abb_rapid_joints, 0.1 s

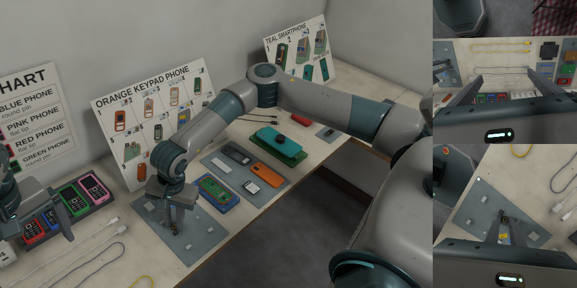R joints 88 2 -100 91 -92 80 -23, 540 109 816, 0 0 -100, 92 38 0, 24. L joints 108 62 -95 99 100 -100 37, 576 430 1027, 0 0 -100, 0 100 0, 128. Torso joints 640. Base. Camera 134 476 1616, 44 -59 -67, -78 -63 4
T_ROB_R: MoveAbsJ [88.4,2.4,-100.1,91.3,-92.0,79.6,-23.1], vmax, fine, tool0;
T_ROB_R: g_MoveTo 23.5;
T_ROB_L: MoveAbsJ [108.3,62.1,-94.6,99.0,100.2,-99.9,37.5], vmax, fine, tool0;
T_ROB_L: g_MoveTo 128.0;
Set_torso [639.6];
Set_base [0.0,0.0,0.0];

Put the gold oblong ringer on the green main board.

T_ROB_R: MoveAbsJ [88.4,2.3,-100.1,91.1,-91.8,79.7,-23.2], vmax, fine, tool0;
T_ROB_R: g_MoveTo 9.4;
Set_base [0.1,0.1,0.0];
